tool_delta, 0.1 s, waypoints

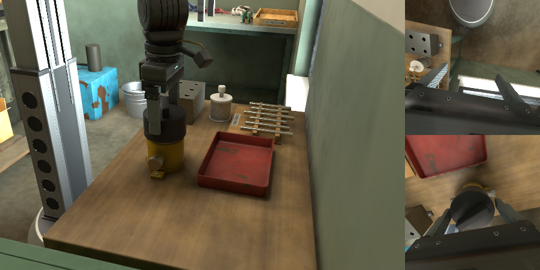R -66 288 620, 0 100 0, -25 0 -97, 99. L 18 160 1138, 0 100 0, 27 0 96, 110. Camera 403, 2 47 88, 100 -4 0

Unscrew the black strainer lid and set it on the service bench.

R500500500500500552500 L500500500
